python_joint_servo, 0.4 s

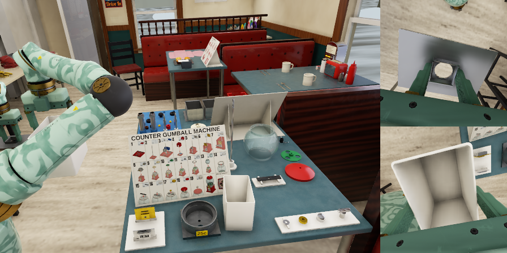R joints 132 38 -85 120 -96 121 14, 339 -129 428, 0 -1 -100, 50 -86 1, 100. L joints 118 60 -102 122 135 -108 124, 412 261 278, 0 0 -100, -49 87 0, 43. Torso joints 303. Base. Camera -122 -787 778, 81 37 -46, 40 -92 -4
right.servo_j([2.301, 0.658, -1.487, 2.092, -1.678, 2.119, 0.241])
right.gripper.move(0.100)
left.servo_j([2.060, 1.048, -1.787, 2.128, 2.359, -1.879, 2.169])
left.gripper.move(0.043)
torso.move(0.303)
base.move(0.000, 0.000, 0.000)

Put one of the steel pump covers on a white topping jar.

right.servo_j([2.303, 0.664, -1.486, 2.095, -1.677, 2.120, 0.238])
right.gripper.move(0.089)
left.servo_j([2.064, 1.043, -1.788, 2.130, 2.362, -1.881, 2.175])
left.gripper.move(0.033)
base.move(0.007, 0.029, 0.000)
